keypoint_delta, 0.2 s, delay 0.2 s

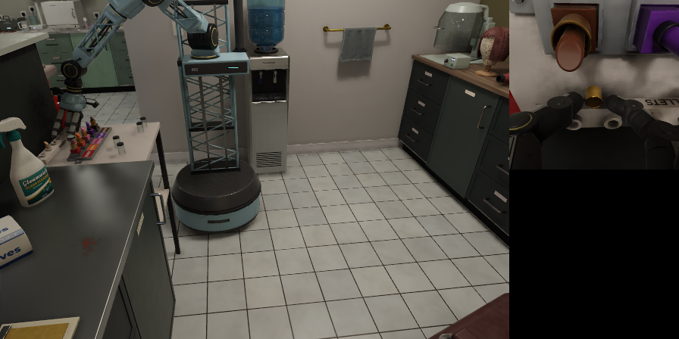R -834 597 1431, -25 96 -7, 7 -5 -100, 26, tips 0 -26 176, 30 122 159, 0 24 178, -30 125 157. Base. Camera 1486, -1 50 87, 100 2 0

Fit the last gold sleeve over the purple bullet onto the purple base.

R500505499501499477498502522t500507500i500503497m500493500r500501499 B500500500
